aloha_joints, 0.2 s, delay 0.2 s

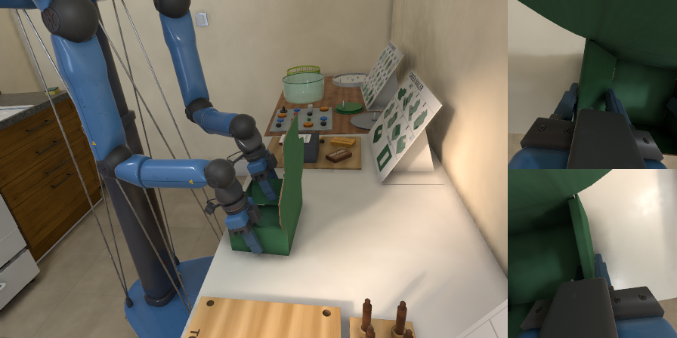R joints 2 -7 103 2 -77 -7, 460 -223 822, 31 2 -95, 8 -100 0, 13. L joints -39 3 98 -13 -87 42, 445 -14 859, 33 3 -94, 8 -100 0, 53. Torso joints 742. Base. Camera 753 -875 1426, -35 81 -47, 94 33 -11
[-0.679, 0.052, 1.710, -0.230, -1.516, 0.741, 0.56, 0.041, -0.129, 1.792, 0.036, -1.344, -0.119, 0.14, 0.742, 0.000, 0.000, 0.000]

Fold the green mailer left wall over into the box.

[-0.656, 0.030, 1.642, -0.221, -1.420, 0.733, 0.36, 0.040, -0.133, 1.791, 0.038, -1.328, -0.117, 0.04, 0.742, 0.000, 0.000, 0.000]
